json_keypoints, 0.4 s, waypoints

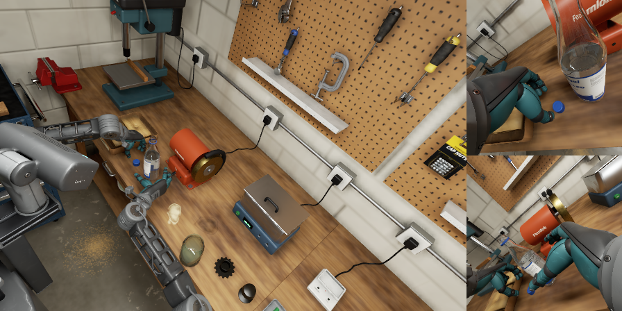R 574 129 141, 50 83 -27, 86 -51 0, 96, tips 15 -10 124, 21 103 125, 4 104 125, -12 104 122. L 640 303 75, -2 -1 -100, -100 -4 2, 50, tips 15 -16 124, 23 -82 126, 6 -80 125, -10 -40 65. Base. Camera 82 -360 1002, 67 26 -70, 56 -79 24
{"right": {"points": [514.6, 30.2, 173.6, 524.3, 159.1, 141.0, 623.8, 99.5, 141.5], "thumb": [15.1, -9.6, 123.8], "index": [21.0, 103.0, 125.1], "middle": [4.0, 103.7, 125.3], "ring": [-12.5, 104.0, 121.7]}, "left": {"points": [642.2, 304.7, 195.2, 605.3, 302.2, 75.8, 675.4, 304.7, 74.7], "thumb": [15.1, -15.9, 124.4], "index": [23.3, -82.0, 125.7], "middle": [6.0, -80.0, 125.2], "ring": [-10.0, -40.2, 64.9]}, "base": [0.0, 0.0, 0.000]}

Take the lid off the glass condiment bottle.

{"right": {"points": [513.3, 35.6, 162.6, 525.7, 165.5, 135.3, 624.2, 104.2, 135.2], "thumb": [15.1, -9.7, 124.2], "index": [21.1, 103.6, 124.9], "middle": [4.0, 103.6, 125.3], "ring": [-12.5, 103.6, 121.7]}, "left": {"points": [642.2, 304.9, 196.4, 601.7, 302.2, 76.9, 679.3, 305.0, 75.8], "thumb": [15.2, -9.9, 124.4], "index": [23.3, -82.8, 125.7], "middle": [6.0, -82.2, 125.3], "ring": [-10.1, -40.2, 65.6]}, "base": [0.3, 0.0, 0.001]}
